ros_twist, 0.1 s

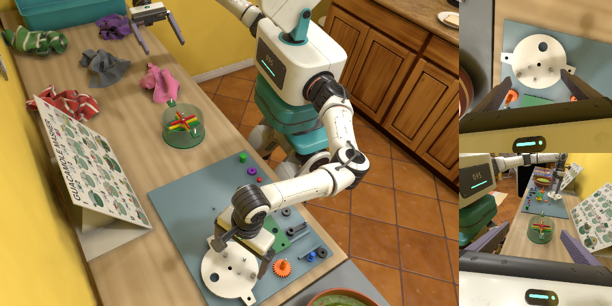R 464 -215 242, -16 89 -43, 98 17 0, 128. L 491 551 77, 0 0 -100, 49 -87 0, 122. Base. Camera 696 851 893, -29 -59 -75, -92 39 6

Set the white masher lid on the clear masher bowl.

right_twist: {linear: {x: 0.000, y: 0.000, z: 0.000}, angular: {x: 0.00, y: 0.00, z: 0.00}}
right_gripper: {position: 0.128}
left_twist: {linear: {x: 0.000, y: 0.005, z: -0.094}, angular: {x: 0.00, y: 0.00, z: 0.00}}
left_gripper: {position: 0.122}
cmd_vel: {linear: {x: 0.000, y: 0.000}, angular: {z: 0.00}}
